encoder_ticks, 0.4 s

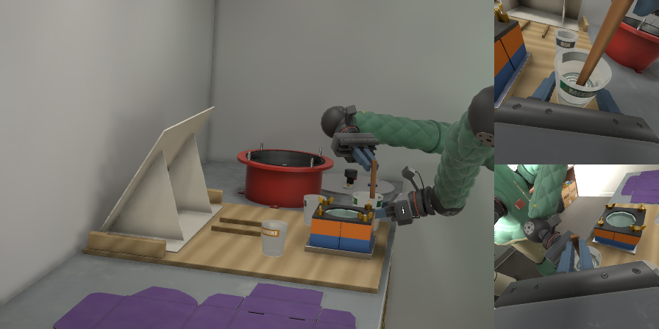R joints 97 86 -88 106 -20 85 -80, 589 -469 168, -18 91 -37, 98 19 1, 11. L joints 116 -15 -112 106 31 -72 -60, 600 -449 51, 82 -47 -32, -50 -87 0, 68. Torso joints 458. Base. Camera 1301 1446 576, -20 -96 -21, -98 19 7
3156,3031,1043,3250,1817,3018,1141,11,3372,1877,775,3255,2399,1229,1360,68,458,0,0,2048

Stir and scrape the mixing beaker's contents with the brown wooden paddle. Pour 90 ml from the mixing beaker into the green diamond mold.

3148,3007,1048,3231,1814,3014,1143,0,3373,1876,775,3254,2399,1229,1359,64,458,0,0,2048
